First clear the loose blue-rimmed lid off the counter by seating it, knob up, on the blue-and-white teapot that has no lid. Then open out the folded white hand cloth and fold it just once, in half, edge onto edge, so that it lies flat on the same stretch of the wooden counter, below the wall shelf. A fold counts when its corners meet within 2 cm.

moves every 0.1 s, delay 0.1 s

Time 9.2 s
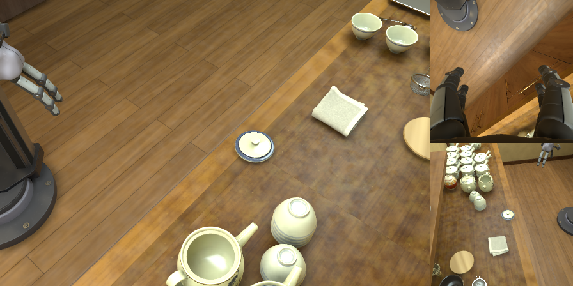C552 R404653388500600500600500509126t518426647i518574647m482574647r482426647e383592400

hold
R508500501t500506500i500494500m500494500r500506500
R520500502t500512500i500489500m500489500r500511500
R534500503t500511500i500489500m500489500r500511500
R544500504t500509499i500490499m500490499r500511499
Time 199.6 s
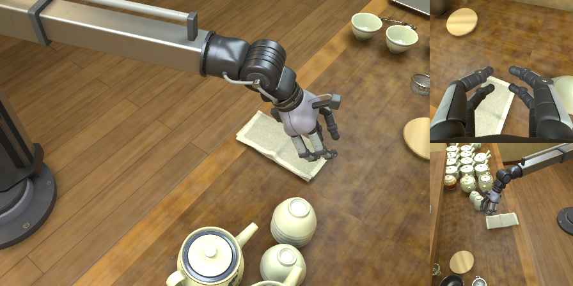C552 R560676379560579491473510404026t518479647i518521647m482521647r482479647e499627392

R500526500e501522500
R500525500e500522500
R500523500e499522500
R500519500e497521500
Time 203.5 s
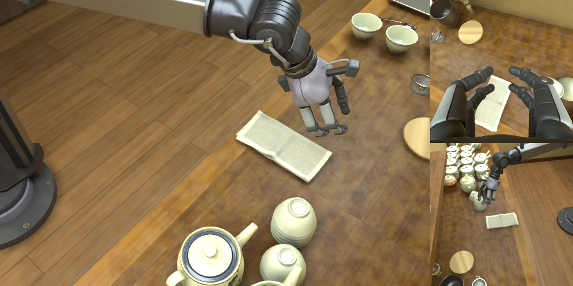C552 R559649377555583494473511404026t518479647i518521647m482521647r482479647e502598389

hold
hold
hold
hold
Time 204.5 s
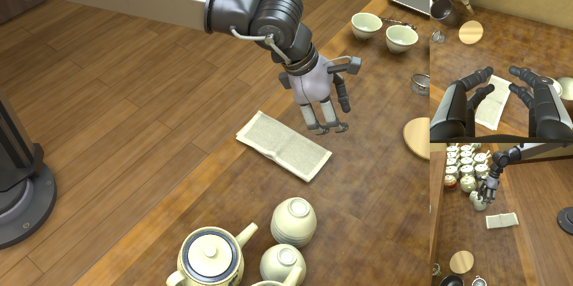C552 R559649377555584494473511404026t518479647i518521647m482521647r482479647e502598389

done
